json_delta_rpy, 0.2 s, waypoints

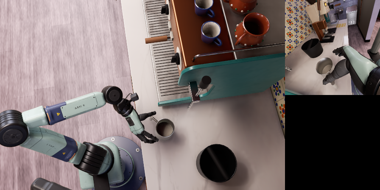R 92 -303 142, -12 -76 -64, -99 16 0, 96, tips 15 -12 123, 21 106 124, 4 106 125, -13 107 122, -28 104 102. Camera -90 -236 1296, 28 -4 -96, -19 -98 -2

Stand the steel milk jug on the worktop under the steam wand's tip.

{"arm": {"position": {"x": -3.6, "y": -23.7, "z": -26.0}}}
